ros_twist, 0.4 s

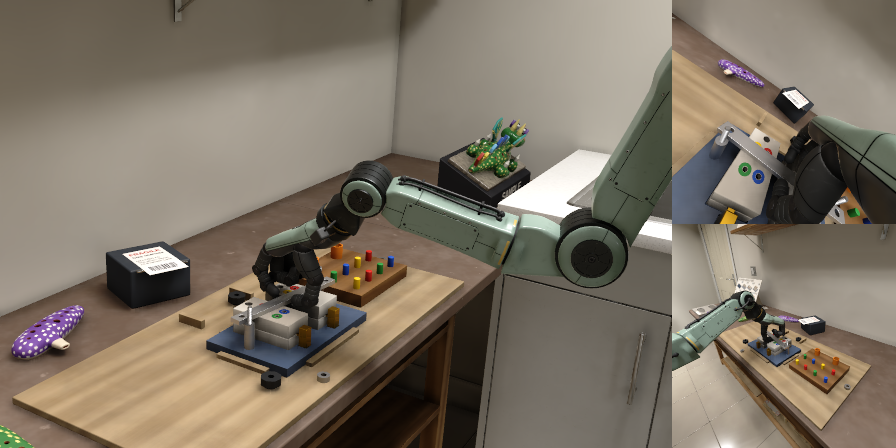R 588 330 868, 4 3 -100, 97 23 5, 15, tips 23 32 129, 23 80 130, 8 52 87, -14 49 78. Base. Camera -459 1140 1477, 71 -62 -33, -64 -76 5

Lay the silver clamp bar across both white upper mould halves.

twist: {linear: {x: 0.000, y: -0.001, z: -0.010}, angular: {x: -0.04, y: -0.02, z: -0.19}}
gripper: {position: 0.015}
thumb: {thumb_x: -0.002, thumb_y: 0.003, thumb_z: 0.001}
index: {index_x: 0.000, index_y: 0.000, index_z: 0.000}
middle: {middle_x: 0.000, middle_y: -0.001, middle_z: 0.002}
ring: {ring_x: 0.000, ring_y: 0.000, ring_z: 0.003}
cmd_vel: {linear: {x: 0.000, y: 0.000}, angular: {z: 0.000}}
